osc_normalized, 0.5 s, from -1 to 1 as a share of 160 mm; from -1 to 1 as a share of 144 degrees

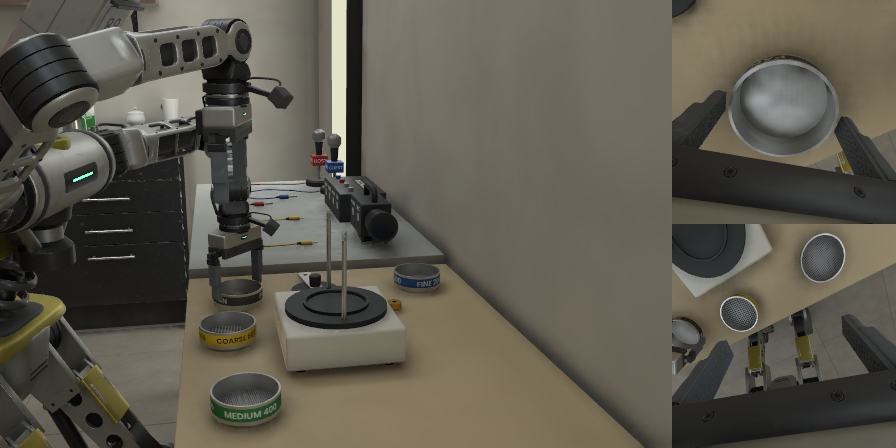R 390 -103 1096, 0 0 -100, 0 -100 0, 110. L 315 224 818, 0 0 -100, -50 -87 0, 110. Base. Camera 626 -1068 1298, -8 96 -26, 100 8 0

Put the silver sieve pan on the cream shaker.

[0.000, 0.000, 0.000, 0.000, 0.000, 0.000, -1.00, -0.001, -0.001, -0.089, 0.001, 0.001, 0.000, -1.00, 0.000, 0.000, 0.000]
